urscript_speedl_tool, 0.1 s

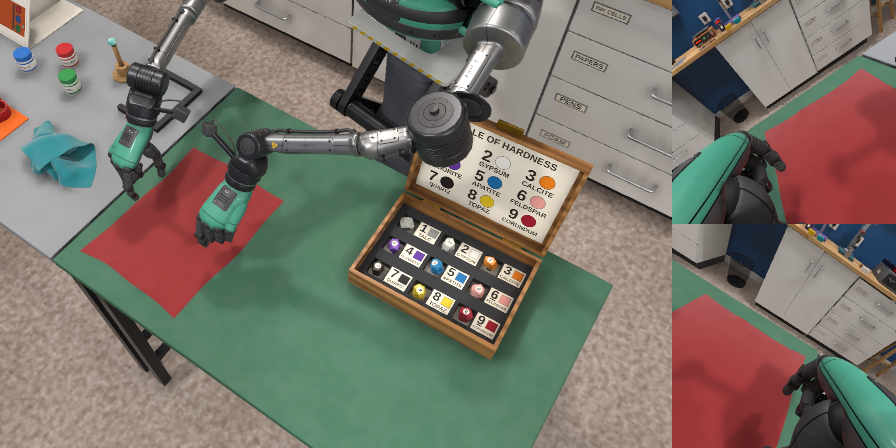R -394 1056 782, 9 99 -8, -59 -1 -81, 40, tips 15 10 124, 15 84 126, 6 44 75, -10 40 66, -21 40 59. L -235 1054 667, -10 99 8, 60 0 80, 40, tips 15 -9 125, 15 -84 126, 6 -44 75, -10 -40 66, -22 -39 59. Base. Camera 1122, 0 84 54, 100 0 0

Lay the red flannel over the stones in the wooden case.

speedl(in_tool([-0.002, 0.000, 0.032, 0.00, 0.00, 0.00]), a=5) # right
rq_move(151) # right
set_thumb([0.000, 0.000, 0.000]) # right
set_index([0.000, 0.000, 0.000]) # right
set_middle([0.000, 0.000, 0.000]) # right
set_ring([0.000, 0.000, 0.000]) # right
set_little([0.000, 0.000, 0.000]) # right
speedl(in_tool([-0.008, -0.004, 0.039, 0.00, 0.00, 0.00]), a=5) # left
rq_move(149) # left
set_thumb([0.000, 0.000, 0.000]) # left
set_index([0.000, 0.000, 0.000]) # left
set_middle([0.000, 0.000, 0.000]) # left
set_ring([0.000, 0.000, 0.000]) # left
set_little([0.000, 0.000, 0.000]) # left
set_base([0.000, 0.000, 0.00])
